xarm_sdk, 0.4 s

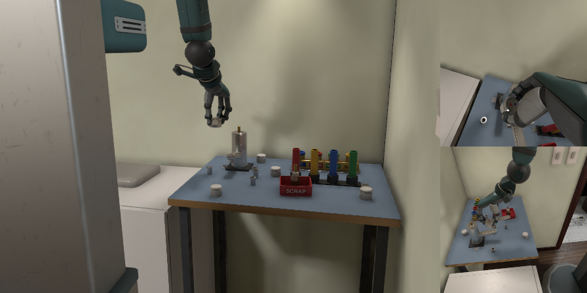R 601 -109 1029, 8 15 -99, 89 -45 0, 30, tips 15 23 124, 21 68 125, 4 70 125. Base. Camera -522 -373 1231, 95 21 -24, 21 -98 -3
arm.set_servo_cartesian([601.4, -109.3, 1029.3, 180.0, -9.9, 63.3])
arm.set_gripper_position(270)
arm.move_thumb(15.1, 23.5, 124.0)
arm.move_index(20.7, 68.4, 125.2)
arm.move_middle(3.9, 69.5, 125.1)
base.move(0.0, 0.0, 0.0)

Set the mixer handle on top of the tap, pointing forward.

arm.set_servo_cartesian([678.2, -159.7, 1029.1, 179.7, -9.9, 61.2])
arm.set_gripper_position(142)
arm.move_thumb(15.9, 35.3, 121.4)
arm.move_index(20.3, 60.0, 123.3)
arm.move_middle(4.2, 65.2, 123.9)
